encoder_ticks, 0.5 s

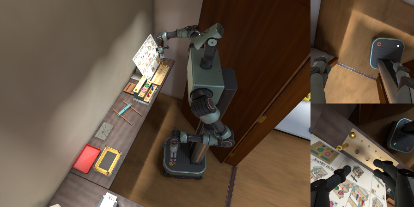R joints -22 76 76 84 -69 -126, 323 -641 174, -6 5 -100, -35 93 7, 46, tips 0 -32 145, 12 31 146, -12 31 146. L joints -43 8 126 1 -83 97, 186 281 73, 0 9 -100, 3 -100 -9, 126, tips 0 75 145, 12 -74 147, -12 -74 147. Torso joints 929. Base. Camera 292 873 1513, 3 -59 -81, -100 -7 1
1798,2911,2913,3000,1260,611,46,0,-32,145,12,31,146,-12,31,146,1563,2141,3480,2057,1099,3152,126,0,75,145,12,-74,147,-12,-74,147,929,0,0,2048

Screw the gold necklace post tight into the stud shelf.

1848,2881,2759,2996,1282,395,46,0,-32,145,12,30,146,-12,31,146,1563,2143,3479,2059,1100,3153,126,0,75,145,12,-74,147,-12,-74,147,929,0,0,2048
